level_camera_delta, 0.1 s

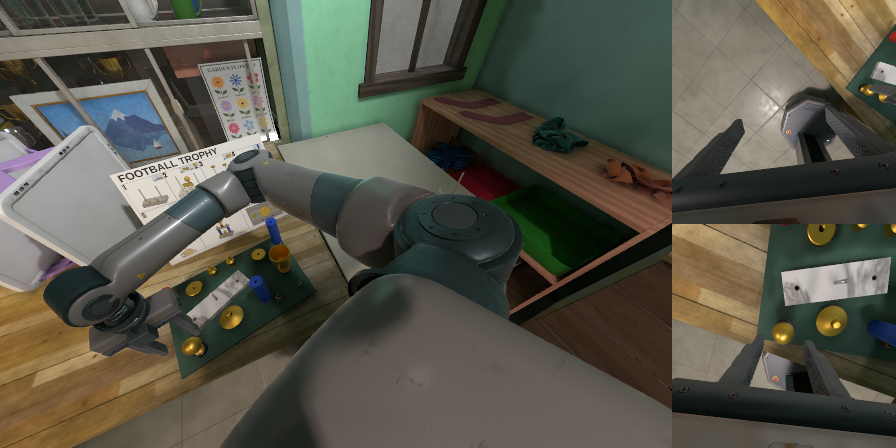R -372 587 135, 0 100 0, 79 0 61, 61. L -499 317 -173, 0 100 0, 23 0 97, 128. Base. Head -55 50. Camera 712, 0 76 65, 100 0 0

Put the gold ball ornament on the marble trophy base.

R499505499500500500500 L500500500 B500500500
